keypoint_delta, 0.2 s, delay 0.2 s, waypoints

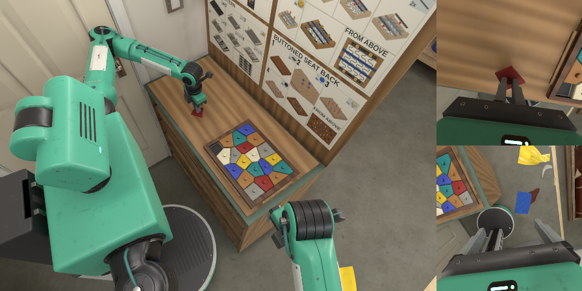R 154 668 112, 0 100 0, 44 0 -90, 110. L -117 868 717, 0 100 0, 58 0 -81, 12. Base. Camera 965, -2 86 51, 100 2 0

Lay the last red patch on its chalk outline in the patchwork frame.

R500499500500500499500500499 L527499446491501507512501491 B500500500
